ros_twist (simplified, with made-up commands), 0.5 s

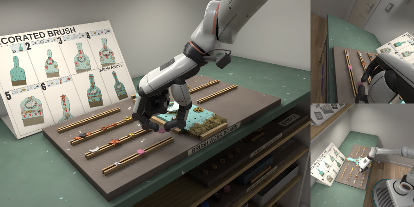R 467 -226 854, 2 1 -100, 90 44 3, 1, tips 25 50 155, 26 82 157, 9 63 90, -14 59 80, -31 59 73. Base. Camera 183 320 1205, 44 -80 -41, -89 -46 -4

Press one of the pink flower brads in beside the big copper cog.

twist: {linear: {x: 0.060, y: -0.160, z: 0.010}, angular: {x: 0.00, y: 0.00, z: 0.06}}
gripper: {position: 0.000}
thumb: {thumb_x: 0.000, thumb_y: 0.000, thumb_z: 0.000}
index: {index_x: 0.000, index_y: 0.000, index_z: 0.000}
middle: {middle_x: 0.000, middle_y: 0.000, middle_z: 0.000}
ring: {ring_x: 0.000, ring_y: 0.000, ring_z: 0.000}
little: {little_x: 0.000, little_y: 0.000, little_z: 0.000}
cmd_vel: {linear: {x: 0.000, y: 0.000}, angular: {z: 0.000}}
